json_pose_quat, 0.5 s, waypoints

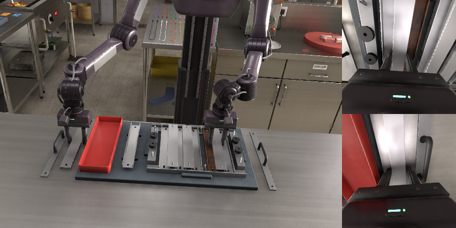R 475 -450 12, 0 0 -100, 1 -100 0, 44. L 473 64 45, 0 0 -100, 1 -100 0, 35. Base. Camera 1433 -131 739, -85 2 -52, -2 100 7
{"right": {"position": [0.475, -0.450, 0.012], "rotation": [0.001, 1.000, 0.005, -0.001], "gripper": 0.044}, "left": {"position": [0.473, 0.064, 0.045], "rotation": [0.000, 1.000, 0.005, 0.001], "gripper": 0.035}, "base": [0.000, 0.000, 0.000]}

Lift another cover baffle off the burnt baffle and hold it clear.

{"right": {"position": [0.476, -0.450, 0.012], "rotation": [-0.001, 1.000, 0.004, -0.002], "gripper": 0.050}, "left": {"position": [0.473, 0.065, 0.045], "rotation": [0.001, 1.000, 0.006, -0.001], "gripper": 0.000}}
